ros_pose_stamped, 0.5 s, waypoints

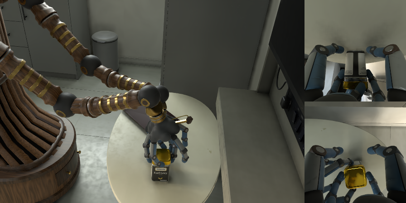R 868 -288 589, 38 1 -93, -65 -72 -27, 109, tips 0 -63 179, 63 0 179, 1 66 179, -66 -2 179. L 811 -240 503, 11 -65 -75, 61 64 -46, 100, tips 0 59 179, 60 0 179, 1 -60 179, -62 1 179. Camera 871 -1165 1425, -9 82 -56, 99 13 3
right_pose: {position: {x: 0.8681, y: -0.2877, z: 0.5895}, orientation: {x: -0.909, y: 0.370, z: -0.178, w: 0.076}}
right_gripper: {position: 0.1092}
right_thumb: {thumb_x: 0.0000, thumb_y: -0.0627, thumb_z: 0.1788}
right_index: {index_x: 0.0627, index_y: 0.0000, index_z: 0.1787}
right_middle: {middle_x: 0.0012, middle_y: 0.0661, middle_z: 0.1791}
right_ring: {ring_x: -0.0665, ring_y: -0.0020, ring_z: 0.1791}
left_pose: {position: {x: 0.8109, y: -0.2404, z: 0.5034}, orientation: {x: 0.287, y: 0.891, z: -0.312, w: 0.161}}
left_gripper: {position: 0.1000}
left_thumb: {thumb_x: 0.0000, thumb_y: 0.0594, thumb_z: 0.1790}
left_index: {index_x: 0.0595, index_y: 0.0000, index_z: 0.1789}
left_middle: {middle_x: 0.0012, middle_y: -0.0603, middle_z: 0.1786}
left_ring: {ring_x: -0.0618, ring_y: 0.0013, ring_z: 0.1791}

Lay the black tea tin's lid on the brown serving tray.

right_pose: {position: {x: 0.8686, y: -0.2883, z: 0.6047}, orientation: {x: -0.910, y: 0.369, z: -0.175, w: 0.075}}
right_gripper: {position: 0.0960}
right_thumb: {thumb_x: 0.0000, thumb_y: -0.0657, thumb_z: 0.1788}
right_index: {index_x: 0.0657, index_y: 0.0000, index_z: 0.1787}
right_middle: {middle_x: -0.0105, middle_y: 0.0457, middle_z: 0.1751}
right_ring: {ring_x: -0.0485, ring_y: 0.0109, ring_z: 0.1751}
left_pose: {position: {x: 0.8103, y: -0.2385, z: 0.5020}, orientation: {x: 0.289, y: 0.891, z: -0.311, w: 0.160}}
left_gripper: {position: 0.1054}
left_thumb: {thumb_x: 0.0000, thumb_y: 0.0687, thumb_z: 0.1790}
left_index: {index_x: 0.0685, index_y: 0.0000, index_z: 0.1789}
left_middle: {middle_x: -0.0050, middle_y: -0.0582, middle_z: 0.1782}
left_ring: {ring_x: -0.0597, ring_y: -0.0076, ring_z: 0.1780}
